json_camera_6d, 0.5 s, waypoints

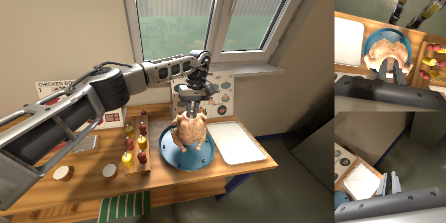R 563 73 345, 33 26 91, 84 36 -41, 10. L 101 13 484, -1 86 50, -99 6 -11, 17. Base. Head 6 41. Camera 556, 0 -75 -66
{"right": {"position": [0.563, 0.073, 0.345], "rotation": [0.430, -0.898, 0.098, 0.840, 0.358, -0.407], "gripper": 0.010}, "left": {"position": [0.101, 0.013, 0.484], "rotation": [0.122, 0.501, -0.857, -0.992, 0.056, -0.109], "gripper": 0.017}, "base": [0.000, 0.000, 0.000], "head": [0.108, 0.718]}

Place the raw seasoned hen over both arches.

{"right": {"position": [0.563, 0.073, 0.344], "rotation": [0.430, -0.898, 0.097, 0.840, 0.359, -0.407], "gripper": 0.010}, "left": {"position": [0.101, 0.024, 0.494], "rotation": [0.131, 0.495, -0.859, -0.991, 0.062, -0.116], "gripper": 0.026}, "base": [0.000, 0.000, 0.000], "head": [0.108, 0.718]}
